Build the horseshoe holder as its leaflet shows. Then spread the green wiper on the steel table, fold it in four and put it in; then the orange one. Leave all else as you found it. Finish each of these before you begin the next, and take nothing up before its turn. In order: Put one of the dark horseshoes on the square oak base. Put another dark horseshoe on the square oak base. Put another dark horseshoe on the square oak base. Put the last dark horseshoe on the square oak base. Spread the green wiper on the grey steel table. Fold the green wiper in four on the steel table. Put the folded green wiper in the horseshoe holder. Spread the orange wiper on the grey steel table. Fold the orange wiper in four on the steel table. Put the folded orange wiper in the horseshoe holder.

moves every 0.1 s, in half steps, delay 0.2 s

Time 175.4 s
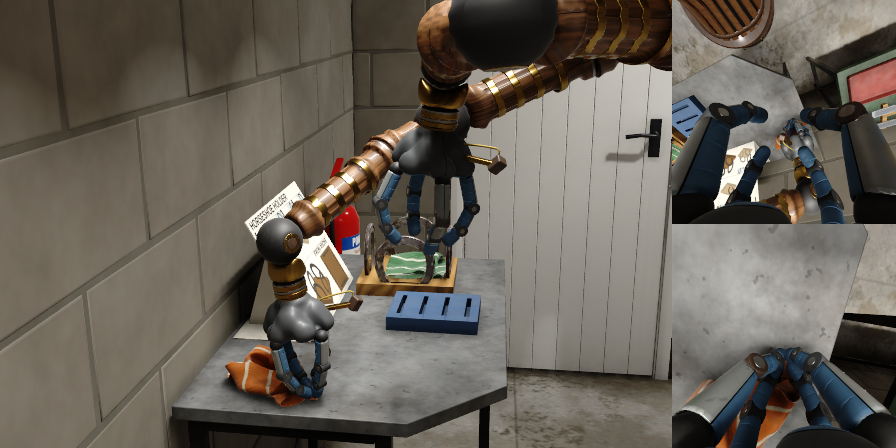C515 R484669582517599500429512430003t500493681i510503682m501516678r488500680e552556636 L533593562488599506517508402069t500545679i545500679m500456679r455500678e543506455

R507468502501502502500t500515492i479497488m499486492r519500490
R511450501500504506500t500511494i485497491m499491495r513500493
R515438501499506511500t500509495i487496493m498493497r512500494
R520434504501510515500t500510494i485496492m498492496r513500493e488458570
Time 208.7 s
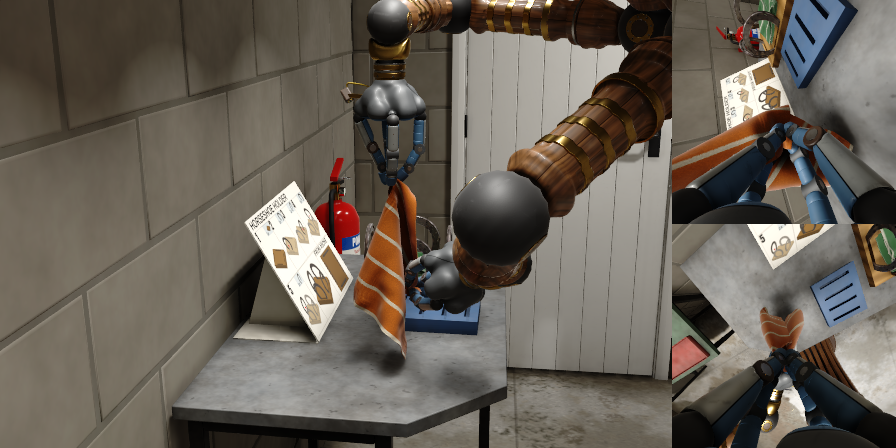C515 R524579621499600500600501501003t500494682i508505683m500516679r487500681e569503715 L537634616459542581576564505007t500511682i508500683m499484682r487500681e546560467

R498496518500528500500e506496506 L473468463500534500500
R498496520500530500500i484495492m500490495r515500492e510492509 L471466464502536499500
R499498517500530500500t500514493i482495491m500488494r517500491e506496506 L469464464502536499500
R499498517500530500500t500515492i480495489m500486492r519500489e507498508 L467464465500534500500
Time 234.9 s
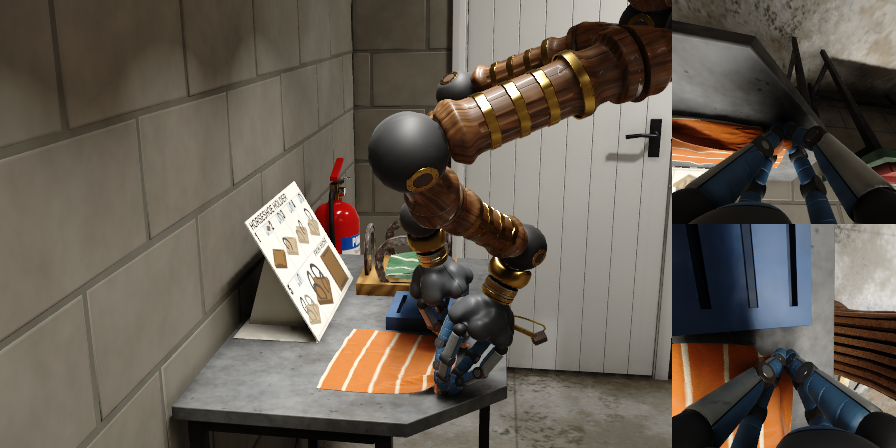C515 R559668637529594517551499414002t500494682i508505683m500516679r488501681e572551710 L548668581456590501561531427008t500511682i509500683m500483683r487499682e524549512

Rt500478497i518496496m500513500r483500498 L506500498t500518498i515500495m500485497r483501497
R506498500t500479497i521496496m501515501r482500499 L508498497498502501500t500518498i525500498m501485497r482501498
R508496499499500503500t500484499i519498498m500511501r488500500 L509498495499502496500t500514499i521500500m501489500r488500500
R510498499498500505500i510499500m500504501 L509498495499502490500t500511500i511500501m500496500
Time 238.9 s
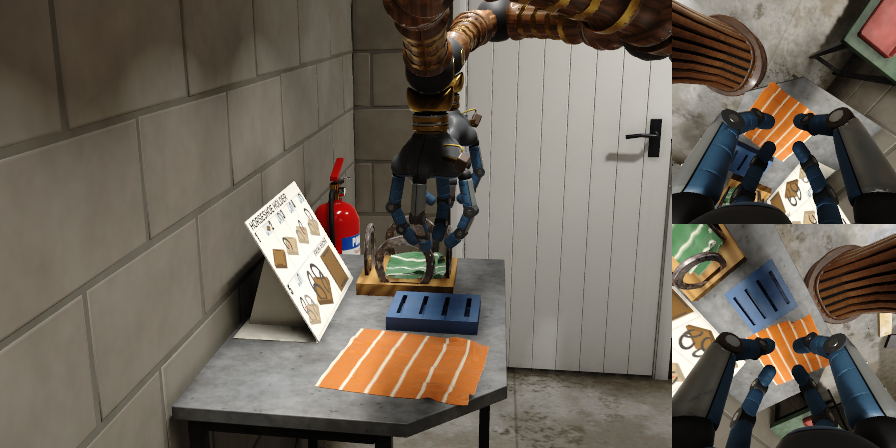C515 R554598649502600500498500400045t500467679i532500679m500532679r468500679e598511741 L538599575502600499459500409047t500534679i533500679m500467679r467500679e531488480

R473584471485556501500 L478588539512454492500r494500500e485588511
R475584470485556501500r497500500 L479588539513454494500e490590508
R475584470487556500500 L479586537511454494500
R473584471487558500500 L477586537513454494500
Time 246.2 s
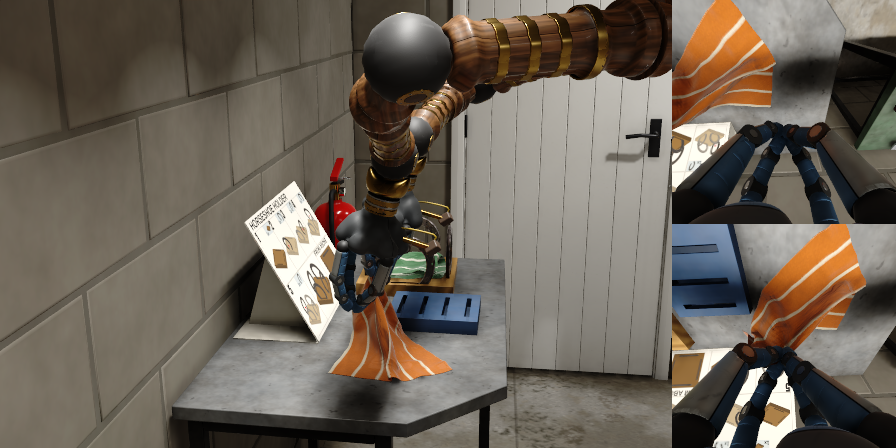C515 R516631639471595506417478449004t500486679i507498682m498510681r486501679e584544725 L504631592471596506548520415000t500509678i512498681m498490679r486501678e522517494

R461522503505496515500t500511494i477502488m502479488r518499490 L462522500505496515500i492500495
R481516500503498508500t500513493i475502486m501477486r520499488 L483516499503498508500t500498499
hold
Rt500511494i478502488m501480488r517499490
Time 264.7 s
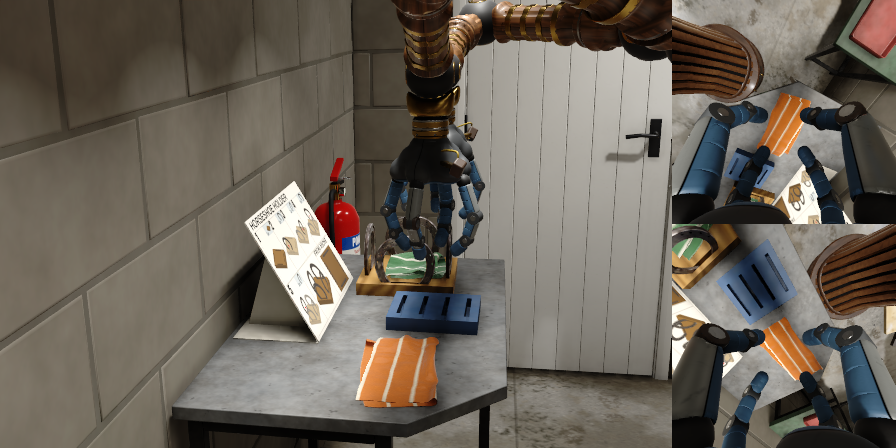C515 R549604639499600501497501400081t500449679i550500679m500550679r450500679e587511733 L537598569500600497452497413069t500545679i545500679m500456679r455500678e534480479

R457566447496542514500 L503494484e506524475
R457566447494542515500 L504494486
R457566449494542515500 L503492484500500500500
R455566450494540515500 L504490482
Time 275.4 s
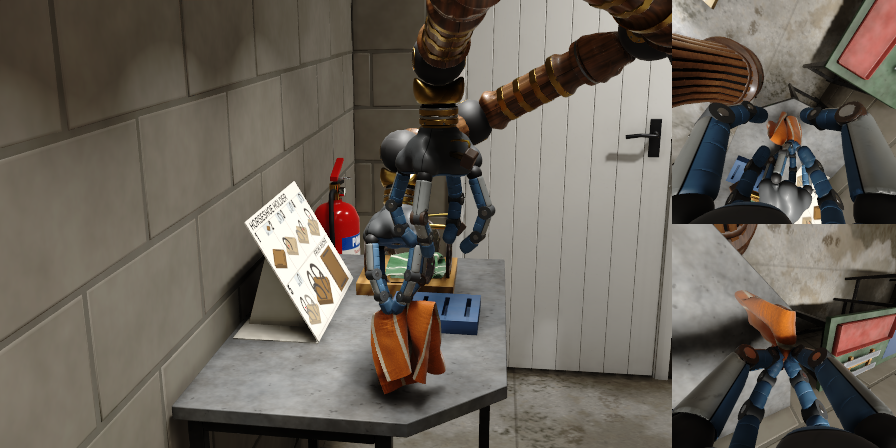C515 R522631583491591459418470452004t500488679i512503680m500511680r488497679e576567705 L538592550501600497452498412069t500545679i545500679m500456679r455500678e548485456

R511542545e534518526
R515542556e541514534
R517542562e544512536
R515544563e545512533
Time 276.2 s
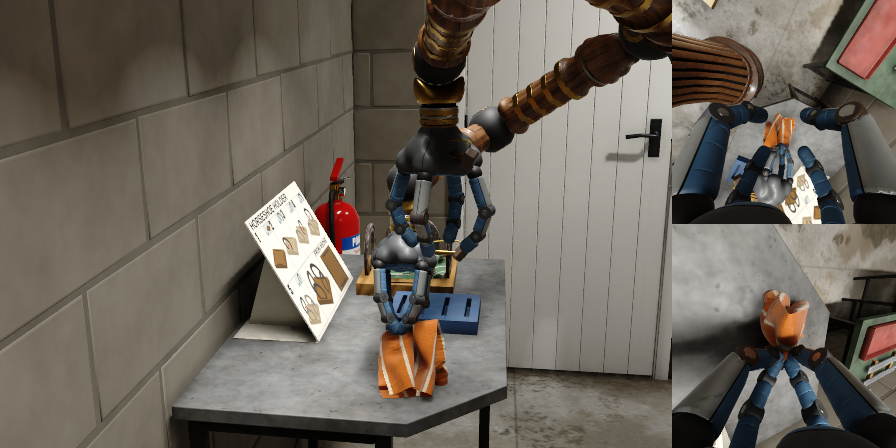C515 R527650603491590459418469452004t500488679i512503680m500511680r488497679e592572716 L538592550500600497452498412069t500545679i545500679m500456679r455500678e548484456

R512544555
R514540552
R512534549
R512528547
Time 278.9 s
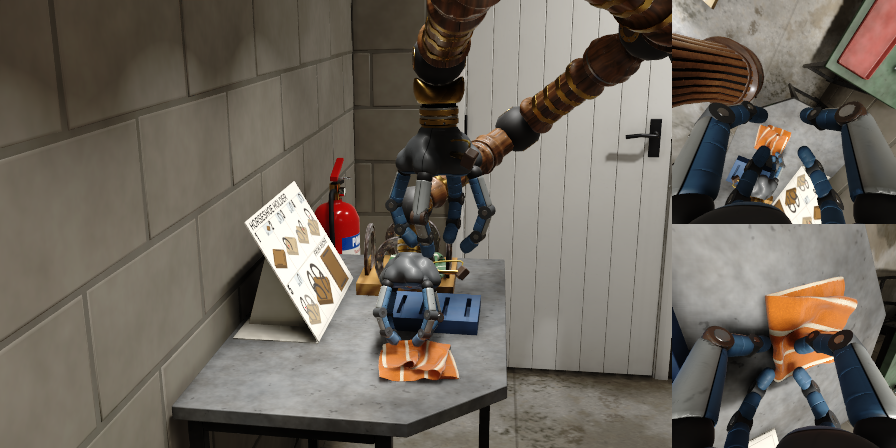C515 R532668629491591459418470452048t500463675i531500674m500530674r468500674e610574727 L538592551501600497452498412069t500545679i545500679m500456679r455500678e548485456

R504494511510500499500t500494502
R504496511512500498500t500495501
R505496513512500498500t500499500r499500500
R506496513514500497500t500501500
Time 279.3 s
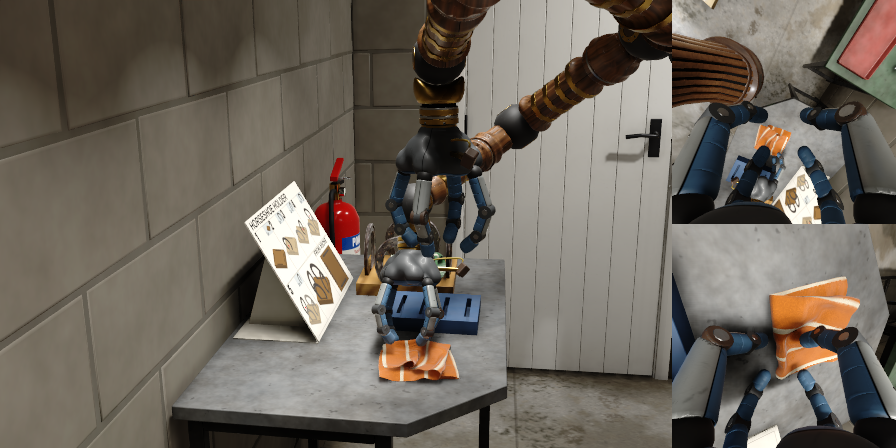C515 R533667630492592462417473451069t500456679i544500679m500544679r456500679e609573728 L538591551500600497452498412069t500545679i545500679m500456679r455500678e548485456

R504484511510500499500
R503460508
R506434506502500499500e491464518
R513410506e491452524
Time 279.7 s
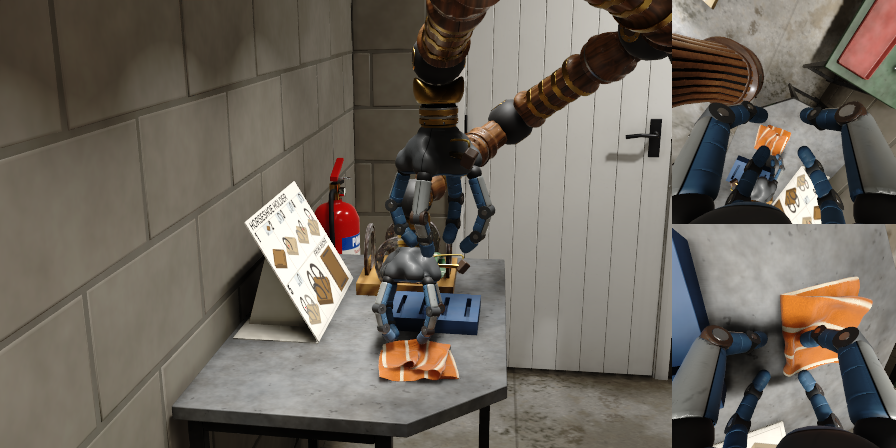C515 R533665633493595471417478449070t500455679i544500679m500545679r455500679e606570728 L538592551501600497452498412069t500545679i545500679m500456679r455500678e548485456

R525402504504490499500e488442525
R542404498510470499500e470428519
R557410493517458501500e460420512
R563414493517454501500e457418504
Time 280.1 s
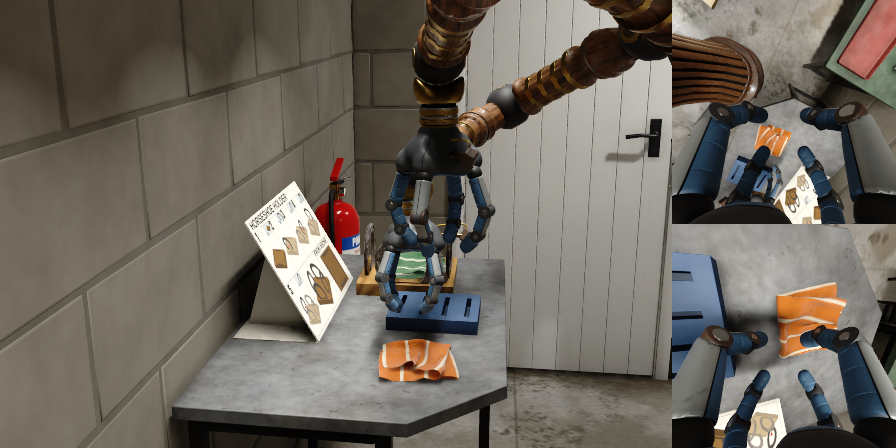C515 R536647635494596473418479446070t500455679i544500679m500545679r455500679e605559734 L538591551501600497452498412069t500545679i545500679m500456679r455500678e548485456

R567418492516452499500
R571418491518454498500
R571418491519454500500
R569418491519454500500
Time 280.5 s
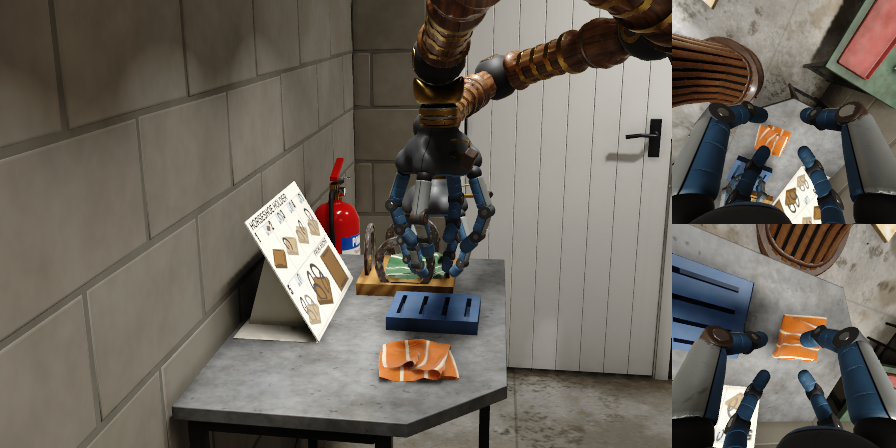C515 R549628634500599484441487420070t500455679i544500679m500545679r455500679e597542736 L538592551501600497452498412069t500545679i545500679m500456679r455500678e548485456

R561426494516460499500e458424483
R549444496512468498500
R532466495508478497500
R515486499
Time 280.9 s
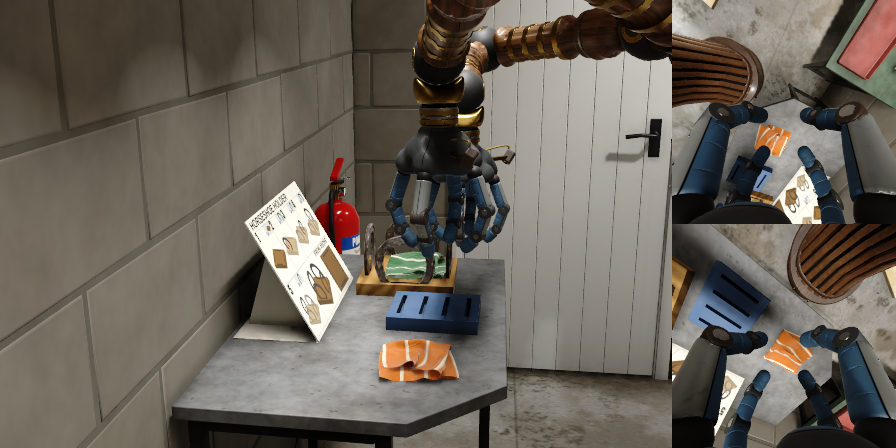C515 R564611633502600498470499405070t500455679i544500679m500545679r455500679e588525734 L538591551501600497452498412069t500545679i545500679m500456679r455500678e548485456

R504496501
hold
R502500499500500500500
L501506510502496499500t500503500i503500500m500497500r497500500
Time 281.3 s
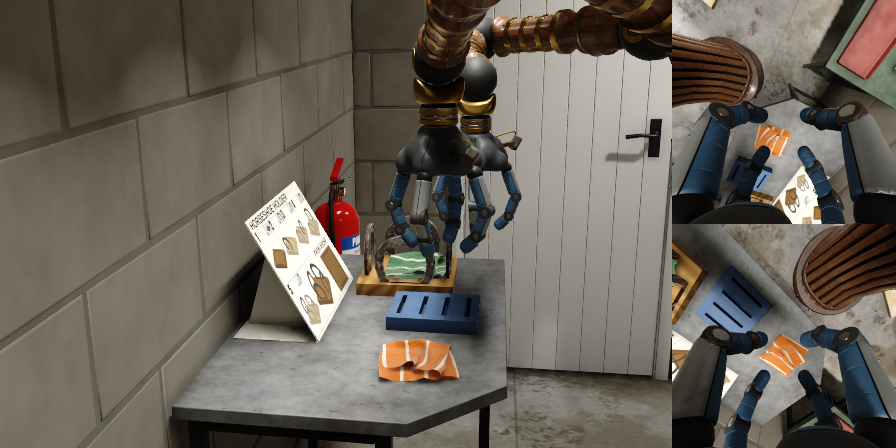C515 R567606633503600502479502402070t500455679i544500679m500545679r455500679e586520732 L538592550501600497452498412069t500545679i545500679m500456679r455500678e548485456

L500522525503486497500
L498540545505476496500t500502500i502500500
L494554563509468495500
L493562572511464494500
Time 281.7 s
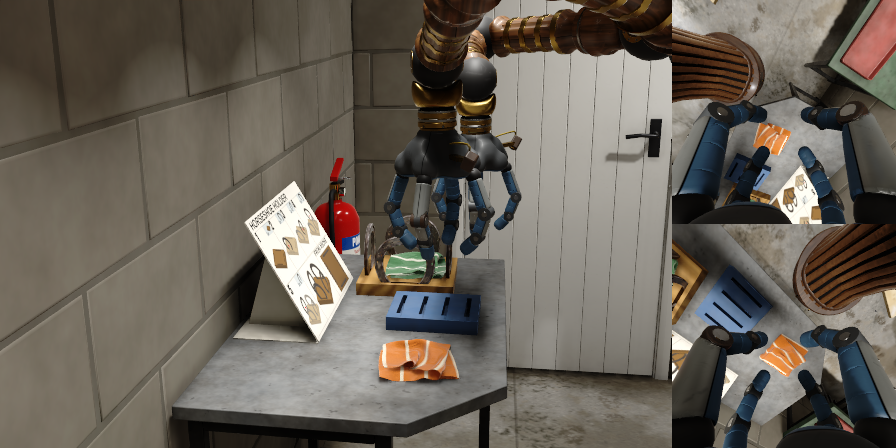C515 R567606633503600502479503402070t500455679i544500679m500545679r455500679e586520732 L538594553502600498456499410073t500547679i547500679m500454679r454500678e545487457

L493562572511462494500e459568546
L495562572511462494500
L497562573511462494500
L495564573511462494500
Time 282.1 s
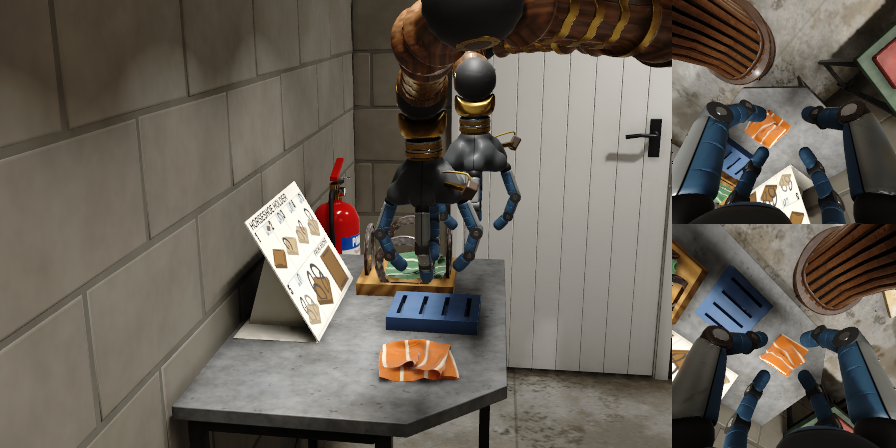C515 R567606633503600502479503402070t500455679i544500679m500545679r455500679e586520732 L536607568506600506481507402075t500547679i547500679m500453679r453500678e536502466

L495564572511462494500
L495562572511460494500e484576539
L495562572511460494500e488576540
L495564572511462494500e494582538
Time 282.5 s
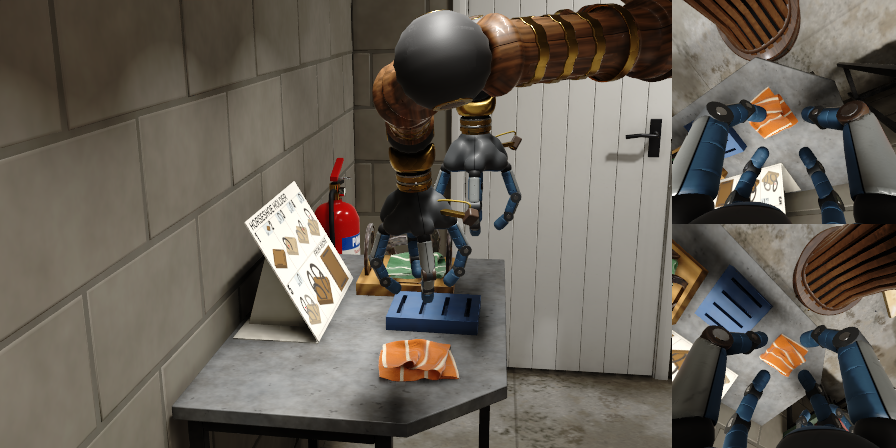C515 R567606633503600502479503402070t500455679i544500679m500545679r455500679e586520732 L535622585509598515511514402075t500547679i547500679m500453679r453500678e530520476

L495564572511462496500e498582539
L494564568511464496500e504582537
L497566558509468497500e509580533
L498570545508478497500e510570530
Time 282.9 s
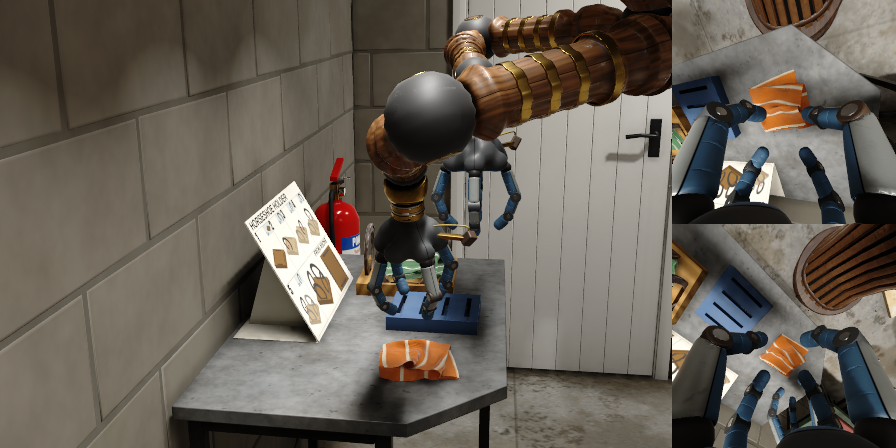C515 R567606633503600502479502402070t500455679i544500679m500545679r455500679e586520732 L533636601508597524540519411075t500547679i547500679m500453679r453500678e528536485

L500572525e510558524
L500564513e510544518
L501554504e509534514
L501542502e508528510
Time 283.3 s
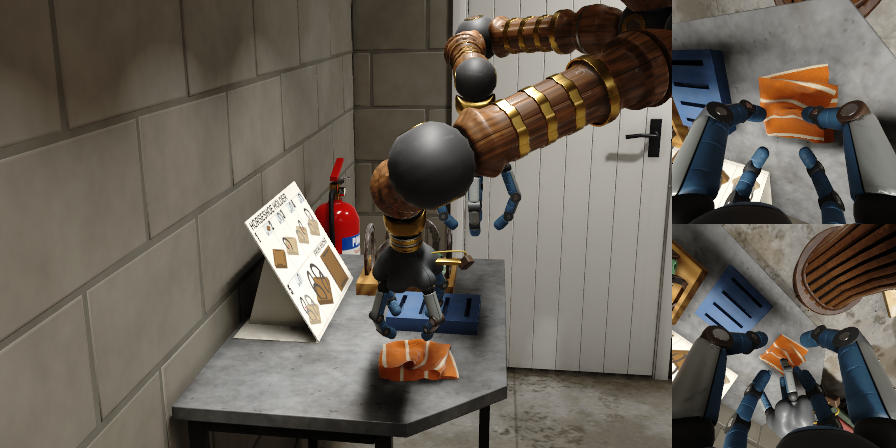C515 R567607633503600502479502402070t500455679i544500679m500545679r455500679e586520732 L533652612507595530555521419075t500547679i547500679m500453679r453500678e530552492

L502534499e506522506
L502524499e504514507
L502516499e504510505
L502508499e501506504
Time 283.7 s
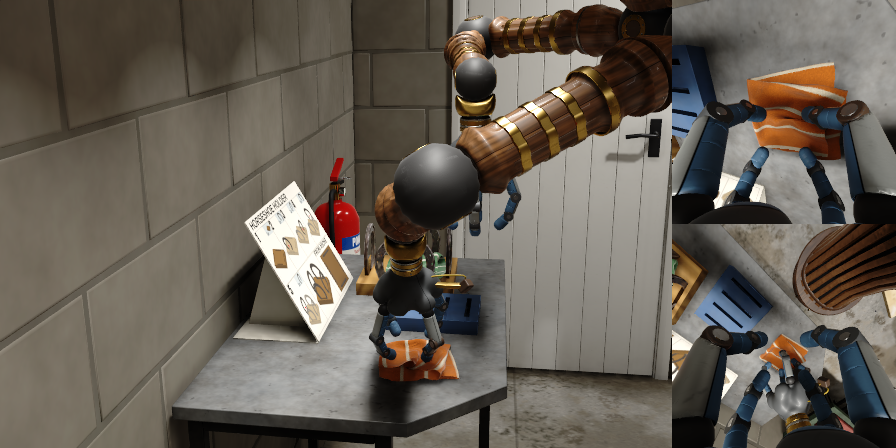C515 R567606633503600502479502402070t500455679i544500679m500545679r455500679e586520732 L533663613507595530555522419075t500547679i547500679m500453679r453500678e531558494

Le501504502
hold
hold
hold
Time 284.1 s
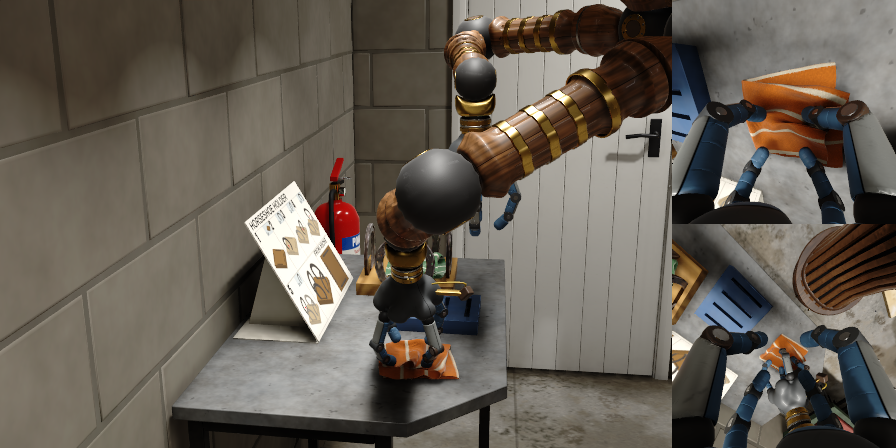C515 R567607633503600502479502402070t500455679i544500679m500545679r455500679e586520732 L533665613506595530555522419075t500547679i547500679m500453679r453500678e532559495

hold
L501498497
hold
L501500497
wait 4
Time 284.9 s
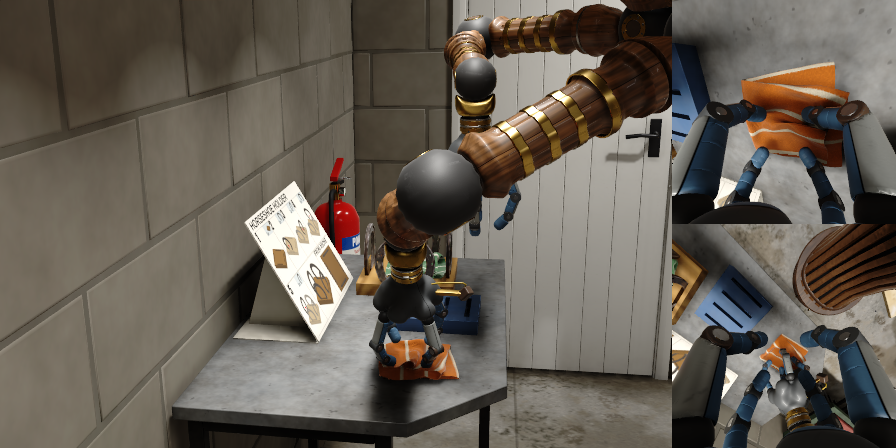C515 R567606633503600502479502402070t500455679i544500679m500545679r455500679e586520732 L532665613506595530555522419075t500547679i547500679m500453679r453500678e532559495

L503500501t500505500i505500500m500495500r495500500
L503504503t500511500i511500500m500489500r489500500
L505502502t500515500i516500500m500484500r485500500
L505498502t500517500i518500500m500482500r482500500
L503498503t500521499i518500500m500482500r477500500
L503498503t500523499i517500500m500483500r474500500
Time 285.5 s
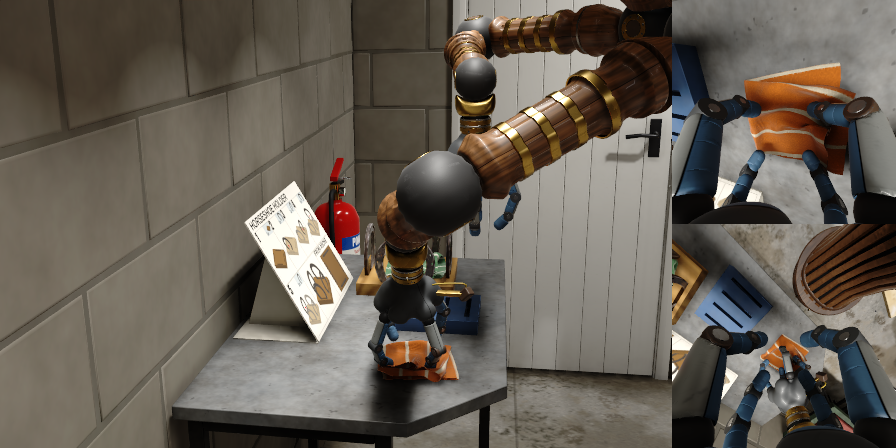C515 R567606633503600502479502402070t500455679i544500679m500545679r455500679e586520732 L533666613506595530555522419099t500559679i559500679m500441679r442500678e532560495

L505500502t500521499i511500500r476500499
L505502502t500515499r480500499
L503502501r484500499
L503502501502498499500t500506500
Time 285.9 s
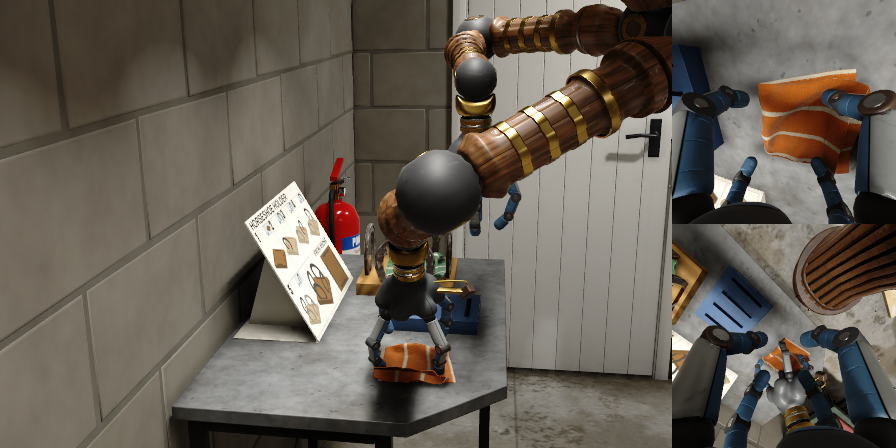C515 R567606633503600502479502402070t500455679i544500679m500545679r455500679e586520732 L534665614506595530555522419140t500582678i578500679m500422679r421501678e532560496

L505502502t500502500r492499500
L505502502t500493501i496500500m500505500r504499501
L505502502t500487501i490500500m500511500r514499501
L505500502t500483500i483500499m500517499r522499500
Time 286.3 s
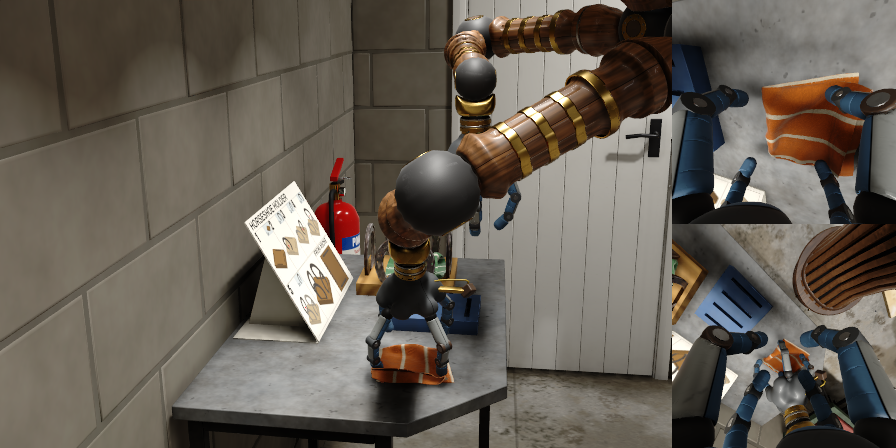C515 R567607633503600502479502402070t500455679i544500679m500545679r455500679e586520732 L534665615505595530555522420145t500586678i578500679m500421679r414501678e532560497

L505500502t500485500i483500499m500517499r521500500
L505498502i491500499m500509499r512500500
L505498502t500492499i493500499m500507499r508500499
L505496502t500493500m500504500r505500500
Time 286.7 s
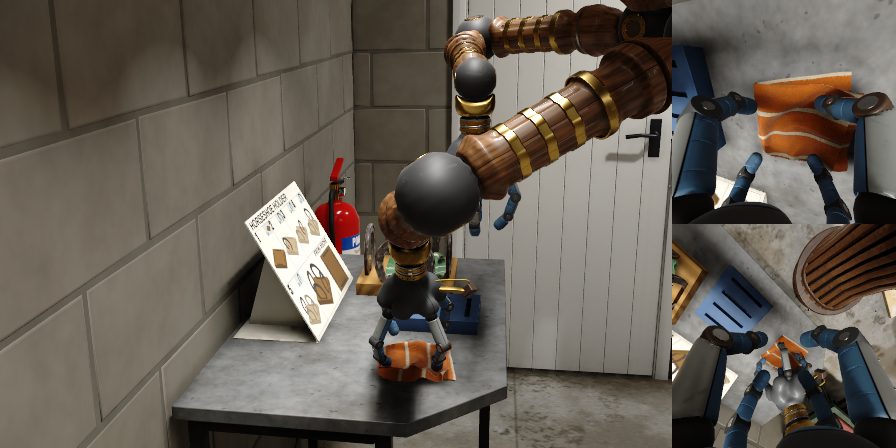C515 R567607633503600502479502402070t500455679i544500679m500545679r455500679e586520732 L534665616506595530555522420109t500568678i561500678m500439678r435500678e532561497

L505496502i497500500r503500500
L505498502t500506501i511500501m500489501r492500501
L505498502t500514500i517500501m500482501r486500500e495494510
L503498503t500517500i520500501m500480501r482500500e494494508
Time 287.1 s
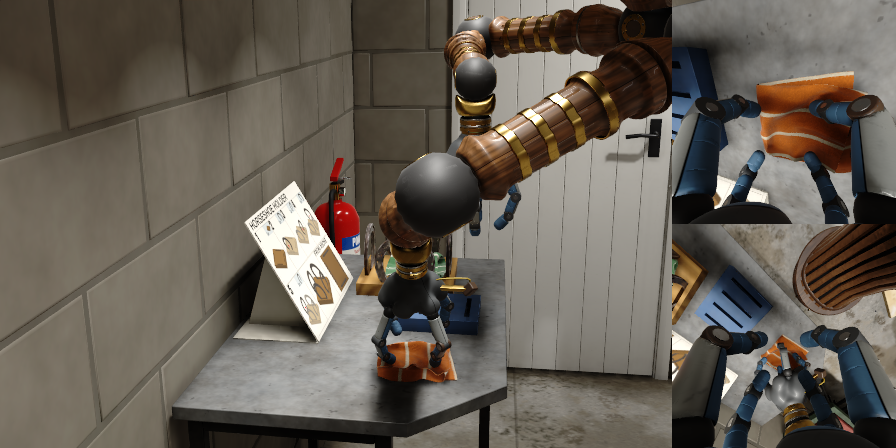C515 R567606633503600502479502402070t500455679i544500679m500545679r455500679e586520732 L535665617506595531556522420098t500561678i557500678m500443678r440500678e532561497

hold
L504496501
L504486499
L503478497
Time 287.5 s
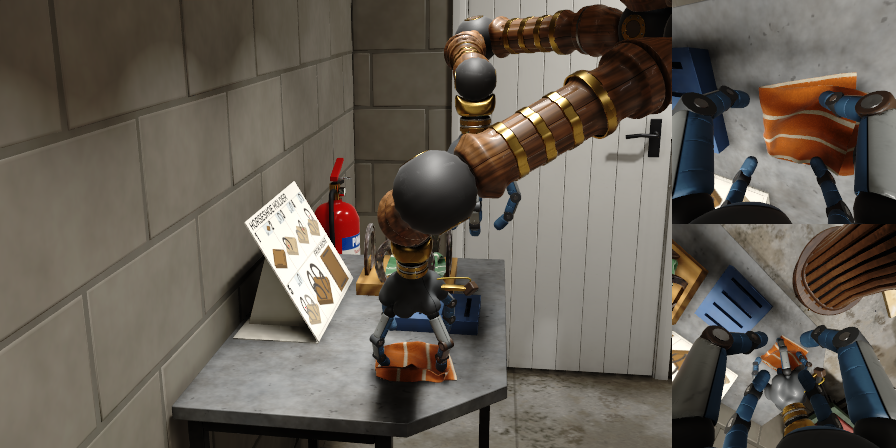C515 R567606633503600502479502402070t500455679i544500679m500545679r455500679e586520732 L535664617506595531556522420135t500578679i577500679m500423679r423500679e531560498

L503466497
L500456494
L498438482e491462480
L495428472e491450467
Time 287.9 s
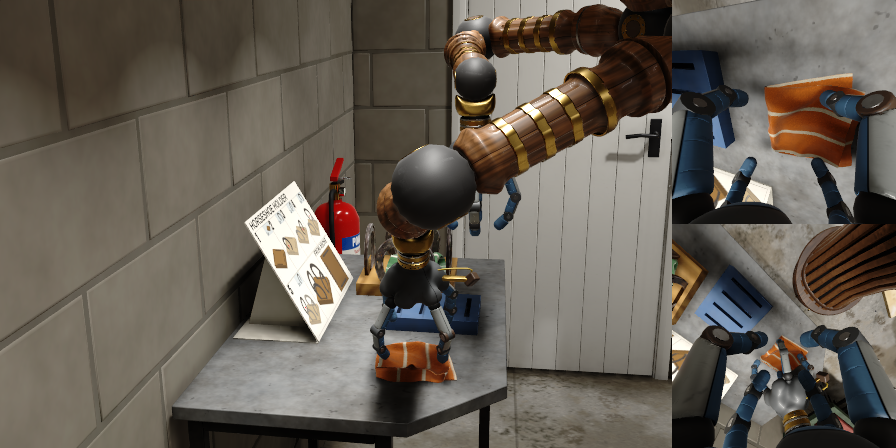C515 R567606633503600502479502402070t500455679i544500679m500545679r455500679e586520732 L536659617506595531556522420137t500579679i578500679m500422679r421500678e531558497

L497436472
L499454479
L501476489
hold
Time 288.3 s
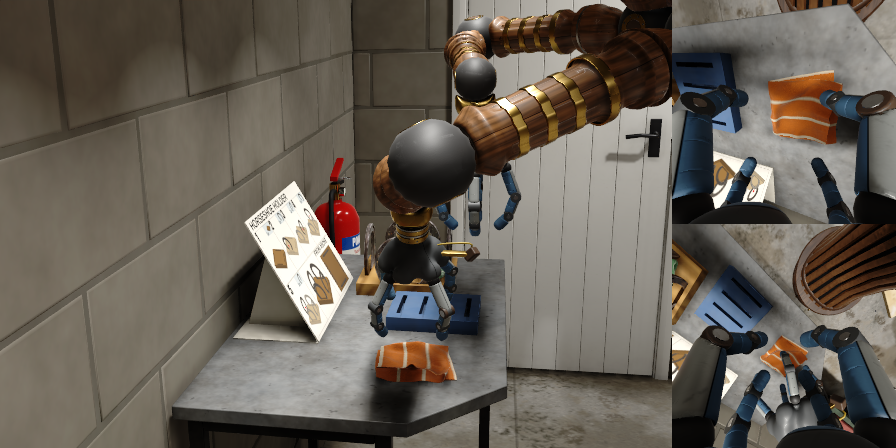C515 R567606633503600502479502402070t500455679i544500679m500545679r455500679e586520732 L535645612506595531556523420137t500579679i579500679m500422679r421500678e529549491

hold
hold
hold
Rt500497500i503500500m500503500r497500500 L501482478497508503500
